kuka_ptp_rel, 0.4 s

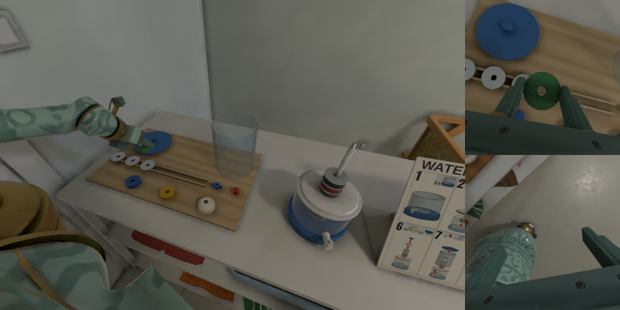R joints 21 79 -55 120 76 -72 74, 296 -386 736, 0 0 -100, -13 -99 0, 110. L joints 87 112 -96 115 -127 50 22, 377 593 932, 53 20 -82, 34 -94 -1, 50. Torso joints 296. Base. Head 36 42. Camera 150 49 1338, 60 44 -67, 59 -81 0

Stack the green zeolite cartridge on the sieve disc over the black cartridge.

L: PTP_REL {A1 -0.70, A2 -9.69, A3 11.12, A4 4.46, A5 -0.33, A6 12.19, A7 -4.70}
L: GRIP(39.9)
